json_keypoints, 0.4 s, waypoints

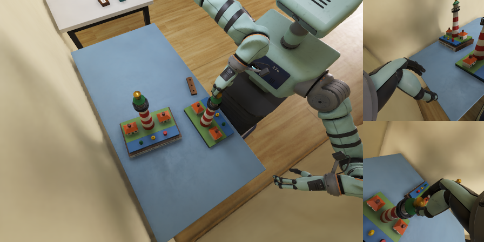R 408 -34 299, 0 1 -100, 100 -9 -1, 11, tips 10 22 104, 13 54 105, 5 36 56. L 412 334 221, -13 -41 -90, -96 30 0, 59, tips 12 -4 104, 18 -76 105, 4 -75 105. Base. Camera 749 113 819, -29 -27 -92, -76 65 5
{"right": {"points": [409.0, -34.6, 418.7, 393.2, -32.5, 298.8, 423.6, -35.3, 298.6], "thumb": [9.8, 22.1, 104.1], "index": [13.2, 54.3, 105.0], "middle": [5.3, 36.2, 55.8]}, "left": {"points": [427.3, 383.3, 328.9, 374.1, 345.4, 220.7, 449.9, 321.9, 220.7], "thumb": [12.2, -3.6, 104.5], "index": [17.8, -75.5, 105.4], "middle": [3.5, -75.3, 105.1]}, "base": [0.0, 0.0, 0.000]}

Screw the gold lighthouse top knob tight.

{"right": {"points": [408.7, -32.7, 419.4, 393.7, -26.9, 299.5, 423.2, -38.4, 299.4], "thumb": [9.8, 21.1, 104.1], "index": [13.2, 55.8, 105.1], "middle": [5.3, 36.2, 56.4]}, "left": {"points": [427.8, 383.8, 328.3, 374.5, 346.0, 220.1, 450.6, 322.5, 220.1], "thumb": [12.2, -3.4, 104.5], "index": [17.7, -75.2, 105.4], "middle": [3.6, -75.2, 105.1]}}
